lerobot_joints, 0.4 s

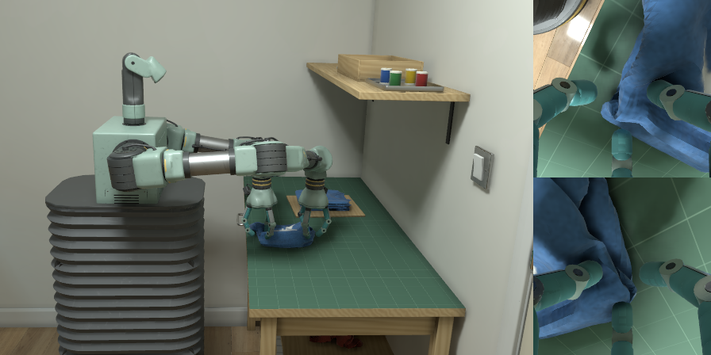R joints 97 7 -108 68 -103 93 -89, 569 -13 40, -3 0 -100, 49 -87 -1, 34, tips 0 -26 146, 21 12 146, -21 12 146. L joints 79 13 -81 110 -144 125 111, 414 -10 40, 3 0 -100, 51 86 1, 45, tips 0 30 147, 26 -15 147, -26 -15 146. Torso joints 254. Base. Camera 301 -1573 672, 7 96 -28, 100 -7 3
{"right_j1.pos": 97.2, "right_j2.pos": 6.5, "right_j3.pos": -108.2, "right_j4.pos": 67.9, "right_j5.pos": -103.1, "right_j6.pos": 92.8, "right_j7.pos": -88.6, "right_grip.pos": 24, "right_thumb_x.pos": 0.0, "right_thumb_y.pos": -26.1, "right_thumb_z.pos": 146.3, "right_index_x.pos": 20.8, "right_index_y.pos": 12.2, "right_index_z.pos": 146.3, "right_middle_x.pos": -20.8, "right_middle_y.pos": 12.2, "right_middle_z.pos": 146.2, "left_j1.pos": 78.8, "left_j2.pos": 12.5, "left_j3.pos": -80.6, "left_j4.pos": 109.6, "left_j5.pos": -143.9, "left_j6.pos": 124.6, "left_j7.pos": 111.0, "left_grip.pos": 32, "left_thumb_x.pos": 0.0, "left_thumb_y.pos": 30.5, "left_thumb_z.pos": 146.8, "left_index_x.pos": 26.5, "left_index_y.pos": -15.3, "left_index_z.pos": 146.7, "left_middle_x.pos": -26.4, "left_middle_y.pos": -15.4, "left_middle_z.pos": 146.4, "t1.pos": 254.4, "forward.pos": 0.0, "left.pos": 0.0, "turn_left.pos": 0.0}

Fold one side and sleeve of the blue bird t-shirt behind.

{"right_j1.pos": 100.4, "right_j2.pos": 5.8, "right_j3.pos": -107.8, "right_j4.pos": 66.5, "right_j5.pos": -101.4, "right_j6.pos": 95.9, "right_j7.pos": -91.0, "right_grip.pos": 31, "right_thumb_x.pos": 0.0, "right_thumb_y.pos": -30.1, "right_thumb_z.pos": 146.4, "right_index_x.pos": 25.8, "right_index_y.pos": 15.2, "right_index_z.pos": 146.3, "right_middle_x.pos": -25.9, "right_middle_y.pos": 15.3, "right_middle_z.pos": 146.2, "left_j1.pos": 82.3, "left_j2.pos": 12.6, "left_j3.pos": -78.5, "left_j4.pos": 111.4, "left_j5.pos": -141.2, "left_j6.pos": 127.4, "left_j7.pos": 111.2, "left_grip.pos": 32, "left_thumb_x.pos": 0.0, "left_thumb_y.pos": 30.5, "left_thumb_z.pos": 146.9, "left_index_x.pos": 27.0, "left_index_y.pos": -15.5, "left_index_z.pos": 146.3, "left_middle_x.pos": -26.0, "left_middle_y.pos": -15.3, "left_middle_z.pos": 146.3, "t1.pos": 254.4, "forward.pos": 0.0, "left.pos": 0.1, "turn_left.pos": 0.0}
